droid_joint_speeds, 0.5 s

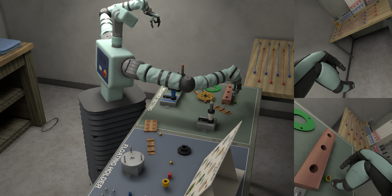R joints 63 67 -44 59 115 -70 -8, 630 -428 967, 0 0 -100, 90 44 0, 19, tips 13 17 105, 13 61 106, 6 36 62. L joints 120 101 -84 114 122 -91 68, 457 332 1207, 0 0 -100, -100 0 0, 19, tips 13 -17 105, 13 -62 105, 5 -36 62. Torso joints 246. Base. Camera -565 -1852 1952, 34 80 -49, 91 -41 -3

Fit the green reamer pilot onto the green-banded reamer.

[-0.07, -0.04, 0.01, -0.02, -0.04, 0.08, -0.06, 0.76, 0.000, 0.000, 0.000, 0.000, 0.000, 0.000, 0.000, 0.000, 0.000, 0.00, 0.00, 0.00, 0.00, 0.00, 0.00, 0.00, 0.76, 0.000, 0.000, 0.000, 0.000, 0.000, 0.000, 0.000, 0.000, 0.000, 0.000, 0.000, 0.000, 0.000]
